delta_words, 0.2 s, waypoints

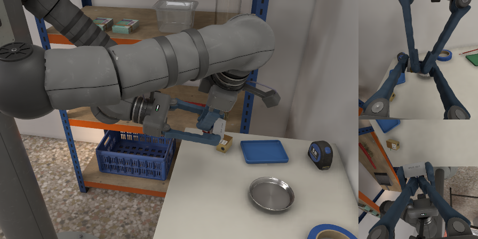R 58 406 583, -20 91 37, -21 33 -92, 0. L 83 423 587, 97 18 -15, -21 33 -92, 49. Camera 614, 0 56 83, 100 0 0

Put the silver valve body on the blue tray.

R left 5 up 2 near 1 tipaway 0 open 1 L left 7 up 5 near 2 tipaway 0 close 10
